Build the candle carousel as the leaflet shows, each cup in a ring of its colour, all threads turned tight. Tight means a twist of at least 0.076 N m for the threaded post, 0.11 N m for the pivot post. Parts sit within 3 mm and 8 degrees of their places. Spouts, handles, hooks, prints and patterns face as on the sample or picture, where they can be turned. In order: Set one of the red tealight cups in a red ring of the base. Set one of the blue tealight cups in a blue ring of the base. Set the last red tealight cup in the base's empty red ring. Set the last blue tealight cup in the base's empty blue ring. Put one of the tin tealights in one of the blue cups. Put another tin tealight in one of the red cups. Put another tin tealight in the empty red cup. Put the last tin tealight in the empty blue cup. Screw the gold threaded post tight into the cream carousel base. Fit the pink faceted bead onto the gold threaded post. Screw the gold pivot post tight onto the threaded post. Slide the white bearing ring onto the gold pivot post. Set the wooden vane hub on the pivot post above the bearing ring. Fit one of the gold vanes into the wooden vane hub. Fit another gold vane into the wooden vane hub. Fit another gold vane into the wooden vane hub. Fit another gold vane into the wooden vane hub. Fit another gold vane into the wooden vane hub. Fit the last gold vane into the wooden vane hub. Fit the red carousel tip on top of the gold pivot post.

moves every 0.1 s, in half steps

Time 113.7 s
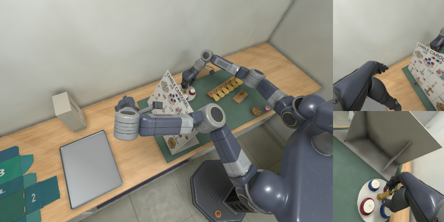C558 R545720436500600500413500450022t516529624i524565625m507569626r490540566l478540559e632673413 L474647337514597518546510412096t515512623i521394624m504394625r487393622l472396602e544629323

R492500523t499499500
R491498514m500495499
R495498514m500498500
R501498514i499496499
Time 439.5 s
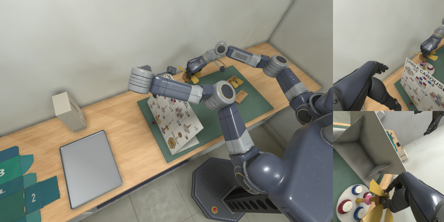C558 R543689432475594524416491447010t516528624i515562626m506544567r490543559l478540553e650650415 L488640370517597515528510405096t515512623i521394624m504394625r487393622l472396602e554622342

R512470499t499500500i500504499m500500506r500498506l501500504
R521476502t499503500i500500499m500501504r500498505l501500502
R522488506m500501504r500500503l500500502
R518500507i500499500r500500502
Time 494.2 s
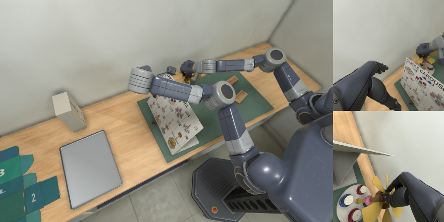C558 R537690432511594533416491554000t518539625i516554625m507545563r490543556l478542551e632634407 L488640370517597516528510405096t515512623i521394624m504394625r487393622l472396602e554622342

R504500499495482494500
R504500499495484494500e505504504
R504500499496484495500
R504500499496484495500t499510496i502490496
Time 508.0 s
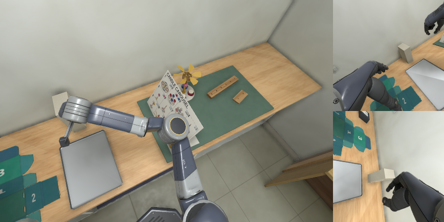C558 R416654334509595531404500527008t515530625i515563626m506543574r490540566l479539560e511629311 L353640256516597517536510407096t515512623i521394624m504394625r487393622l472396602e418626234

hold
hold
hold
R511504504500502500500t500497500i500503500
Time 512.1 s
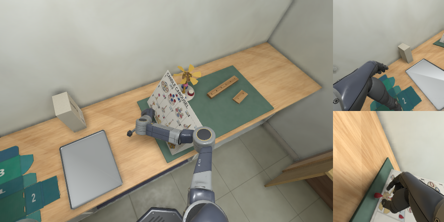C558 R486730373545587521458500591015t515525625i515568626m506543574r490540566l479539560e546662314 L353640256516597517536510407096t515512623i521394624m504394625r487393622l472396602e418626234

R508534494
R506530495
R502520496502502499500
R500512497
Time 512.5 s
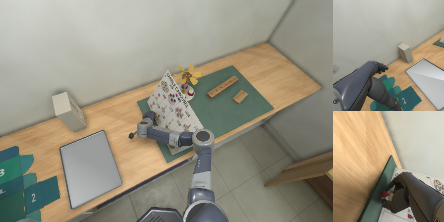C558 R487736373546587521459500591015t515525625i515568626m506543574r490540566l479539560e546666313 L353640256516597517536510407096t515512623i521394624m504394625r487393622l472396602e418626234

hold
hold
hold
R502500499
R502502499
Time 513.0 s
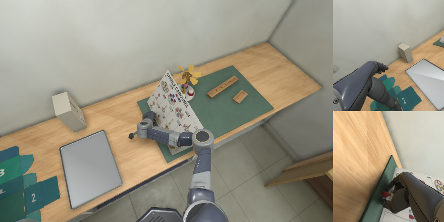C558 R487737373546587521459500591015t515525625i515568626m506543574r490540566l479539560e546667313 L353640256516597517536510407096t515512623i521394624m504394625r487393622l472396602e418626234

R500502497
hold
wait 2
Rt500506500i500493500
hold
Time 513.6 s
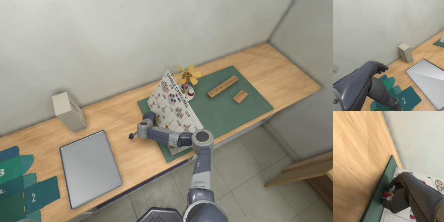C558 R487738373546586521459500591014t515526625i515567626m506543574r490540566l479539560e546667313 L353640256516597517536510407096t515512623i521394624m504394625r487393622l472396602e418626234

Rt500506500i500493500
Rt500505500i501493500
Rt500505500
Rt500503499i500495498
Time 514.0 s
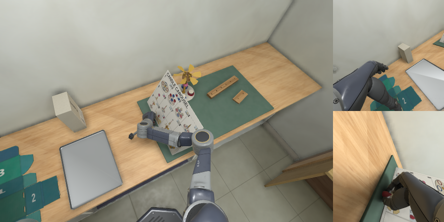C558 R487737373546586521459500591005t515532625i516560627m506543574r490540566l479539560e546667313 L353640256516597517536510407096t515512623i521394624m504394625r487393622l472396602e418626234

Rt501509497i502489496m500500498r500500499l500500498
Rt502515495i503484494m500500497r500500497
Rt502517494i503484494m500500497l501500497
Rt502517494i502484493m500500497r500500497
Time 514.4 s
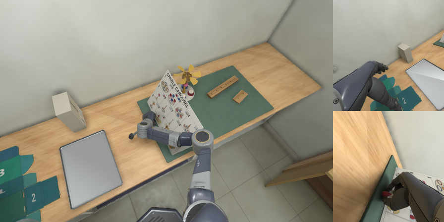C558 R487738373546586521459500591003t515532624i517558626m506544572r490540564l479539558e546667313 L353640256516597517536510407096t515512623i521394624m504394625r487393622l472396602e418626234

Rt502518494i502483493m500500497r500500497l501501497
Rm500500497
Rm500500497r500500497l500500498
Rm500500497l500500498
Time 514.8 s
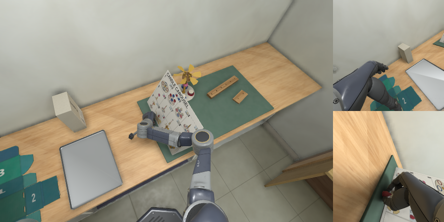C558 R487738373546586521459500591003t515533624i516558625m506544568r490540560l479540555e546667313 L353640256516597517536510407096t515512623i521394624m504394625r487393622l472396602e418626234

R499492498m500500497r500501497l500500498
R502482499e498486504
R503466500500498500500m500500497l500501498e508474504
R507446502500496500500
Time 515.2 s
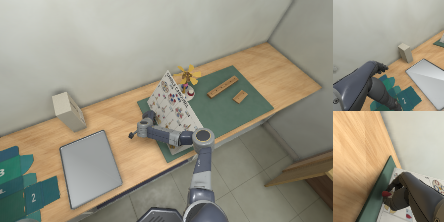C558 R487734373545586521458500591003t515533624i516558625m506544565r490541557l479540552e547664314 L353640256516597517536510407096t515512623i521394624m504394625r487393622l472396602e418626234

R508426504500492500500m500501498r500501499
R513414508500490500500
R518406511500488500500i503483494l500501499e533450498
R520404513500488500500r499501499e532442496
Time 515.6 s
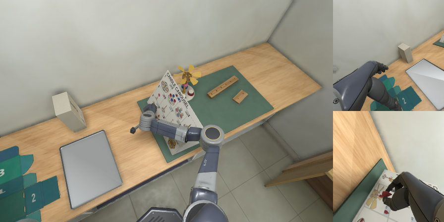C558 R490716376544586525452499587003t515533624i516558625m506545563r490542557l478541551e554655313 L353640256516597517536510407096t515512623i521394624m504394625r487393622l472396602e418626234

R518404511500486500500e532446493
R518406511500484500500e532452489
R520404513500484500500
R520404513500484500500
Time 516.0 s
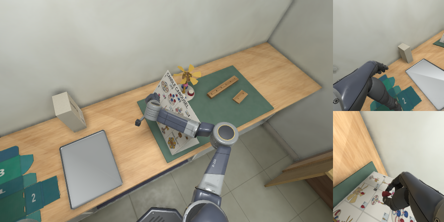C558 R494695379541586530442499581003t515533624i517558626m506545563r490543556l478542551e561643311 L353640256516597517536510407096t515512623i521394624m504394625r487393622l472396602e418626233

R521404514500484500500
R521404514500484500500e518460487
R521408514500486500500
R520410513500488500500e506490495
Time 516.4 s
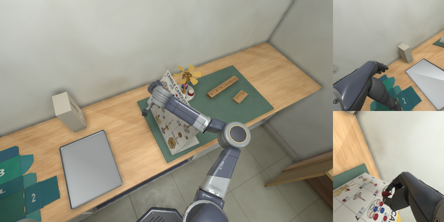C558 R498674383537586534432500574003t515533624i517558626m506545563r490543556l478542551e566635308 L353640256516597517536510407096t515512623i521394624m504394625r487393622l472396602e418626234

R518422511500490500500
R516438511500492500500t504517494
R512454509500494500500e492500503
R508472504e492512506
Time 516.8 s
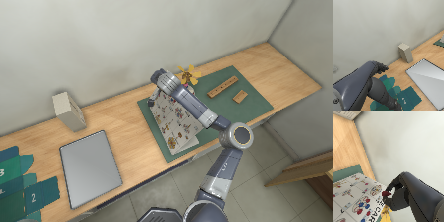C558 R502660386534587536428500569003t516533624i517558626m506545563r490543556l478542551e566634307 L353640256516597517536510407096t515512623i521394624m504394625r487393622l472396602e418626234

R504488499e492512506
Re495506504
R500498497
hold
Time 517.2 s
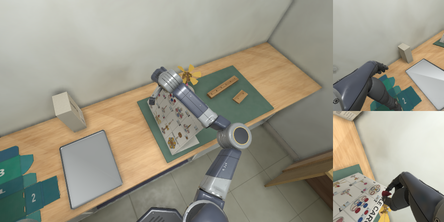C558 R502659386534587536427500569003t517533624i517558626m506545563r490543556l478542551e566636308 L353640256516597517536510407096t515512623i521394624m504394625r487393622l472396602e418626233

hold
Re492510506
Re488532511
Re482540513
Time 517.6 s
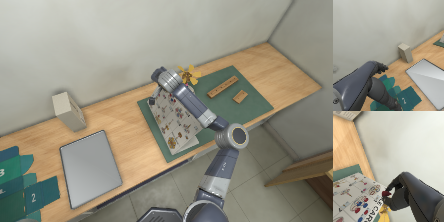C558 R502659386534587536427500569003t517533624i517558626m506545563r490543556l478542551e565639309 L353640256516597517536510407096t515512623i521394624m504394625r487393622l472396602e418626234

Re480542513
hold
hold
hold
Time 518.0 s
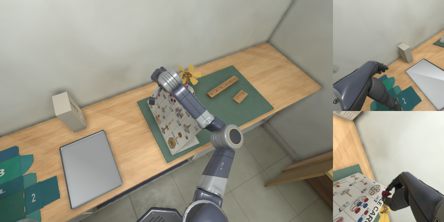C558 R502659386534587536427500569003t517533624i517558626m506545563r490543556l478542551e563644310 L353640256516597517536510407096t515512623i521394624m504394625r487393622l472396602e418626233

hold
R500498497
hold
B500496500
Rt501516495i502482493 B501486500
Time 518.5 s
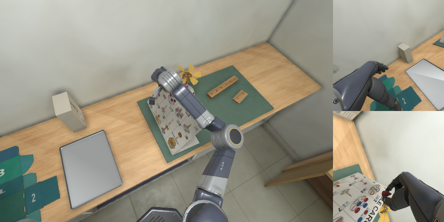C558 R503658387534587537427500569003t517533624i517558626m506545563r490543556l478542551e564644311 L353640256516597517536510407096t515512623i521394624m504394625r487393622l472396602e418626234

B503474501
B504463501
B505454501
B505448501
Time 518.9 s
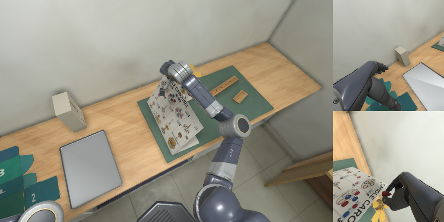C558 R514659400534587537427500569003t516533624i516558626m506545563r490543556l478542551e573644322 L365640269516597517536510407096t515512623i521394624m504394625r487393622l472396602e428626245

B506445502
B506445502
B505447501
B504451501
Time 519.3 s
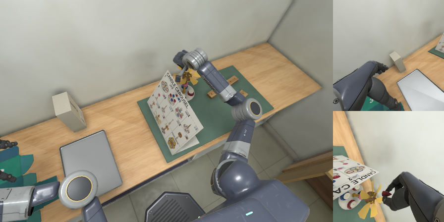C558 R530659418534587537427500568003t516533624i516558626m506545563r490543556l478542551e589644340 L382640287516597517536510407096t515512623i521394624m504394625r487393622l472396602e445626262

B504459501
B504469501
B502480500
B501491500
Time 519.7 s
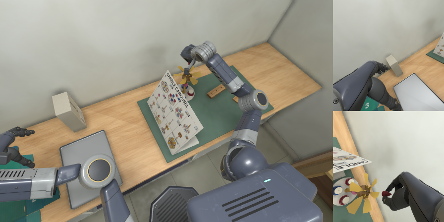C558 R538659428534587536427500568003t516533624i516558626m506545563r490543556l478542551e599644351 L390640296515597517537510407096t515512623i521394624m504394625r487393622l472396602e454626273

hold
Rt500517494
hold
R506502501500500500500
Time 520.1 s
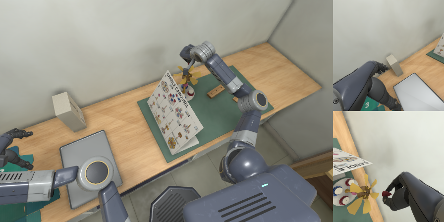C558 R537658427534587537427500568003t515533624i516558626m506545563r490543556l478542551e599644352 L389640295516597517537510408096t515512623i521394624m504394625r487393622l472396602e454626273

hold
hold
hold
hold
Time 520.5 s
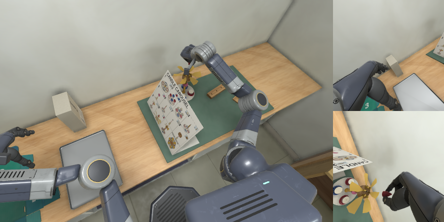C558 R538659427534587537427500568003t515533624i516558626m506545563r490543556l478542551e599644352 L390640295515597517537510407096t515512623i521394624m504394625r487393622l472396602e455626274

hold
R501508502500496500500
R504522509500492500500
R506540515500484500500
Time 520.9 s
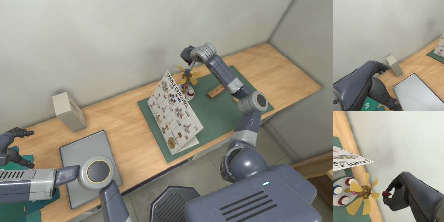C558 R538662429532587538424500565003t515533624i516558626m506545563r490543556l478542551e600646352 L390640295516597517537510408096t515512623i521394624m504394625r487393622l472396602e455626274

R506556521500476500500
R507566522501470502500
R507572522501468502500e510552490
R506566518500474500500e504542492
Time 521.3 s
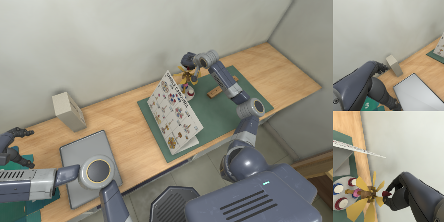C558 R539678435523587544411500546003t515533624i516558626m506545563r490543556l478542551e602657350 L390640295515597517537510407096t515512623i521394624m504394625r487393622l472396602e455626274

R506556511500480500500e499534496
R502540506502488499500
R500522500
R500508497500498500500
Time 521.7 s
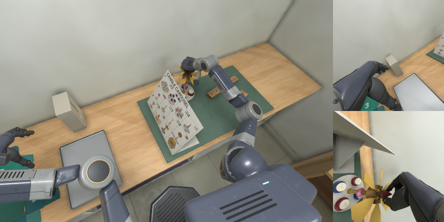C558 R539686436520586546408500539003t515533624i516558626m506545563r490543556l478542551e602663349 L390640295516597517537510407096t515512623i521394624m504394625r487393622l472396602e455626273

hold
hold
hold
hold
R500502497498500501500
